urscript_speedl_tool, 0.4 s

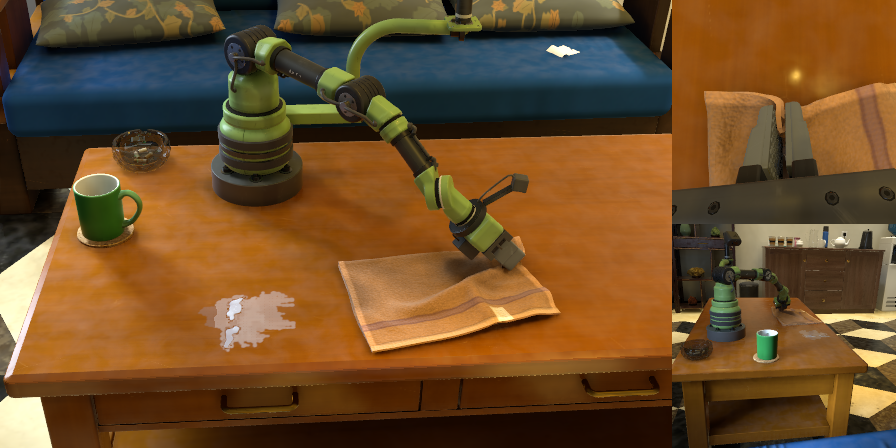R 301 834 1195, 72 70 2, 22 -21 -95, 7. Camera 866, 1 54 84, 100 -1 0

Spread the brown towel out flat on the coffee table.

speedl(in_tool([0.006, -0.149, -0.034, 0.71, -0.11, -0.59]), a=5)
rq_move(238)
